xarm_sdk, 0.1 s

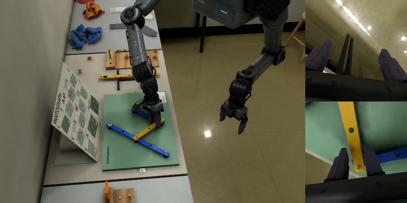R 443 19 54, -1 18 -98, 5 -98 -18, 32. L 242 309 128, 0 0 -100, 0 100 0, 94. Base. Camera 1185 871 1220, -48 -56 -67, -76 65 0
right.set_servo_cartesian([443.3, 19.2, 53.6, -169.8, -0.2, 3.1])
right.set_gripper_position(290)
left.set_servo_cartesian([242.1, 308.6, 127.9, 180.0, 0.0, -180.0])
left.set_gripper_position(850)
base.move(0.0, 0.0, 0.0)

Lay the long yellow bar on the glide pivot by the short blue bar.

right.set_servo_cartesian([439.2, 8.3, 72.5, -169.9, 1.0, -3.2])
left.set_servo_cartesian([242.2, 308.2, 128.2, 180.0, 0.0, -180.0])
base.move(-0.1, 0.0, 0.0)
